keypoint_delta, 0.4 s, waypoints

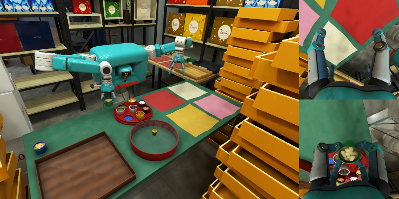R -241 545 868, -1 100 0, 53 0 85, 49, tips 0 -31 123, 31 0 123, 0 31 123, -31 0 123. L 222 438 1143, 0 100 1, -81 0 -59, 126, tips 0 73 123, 73 0 123, 0 -73 123, -73 0 123. Base. Camera 648, 2 52 85, 100 -4 0

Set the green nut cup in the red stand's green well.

R568505550510501511489501489t500510497i487500496m500487496r512500496 L500500500 B500500500
